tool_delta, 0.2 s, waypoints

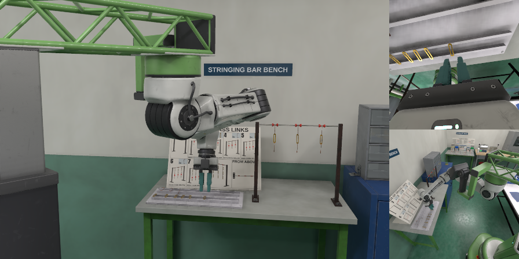R 42 455 1498, -4 97 -26, 99 0 -14, 18. Base. Camera 1337, 0 14 99, 100 0 0

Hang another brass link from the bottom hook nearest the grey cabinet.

R505498508500500500500 B500500500
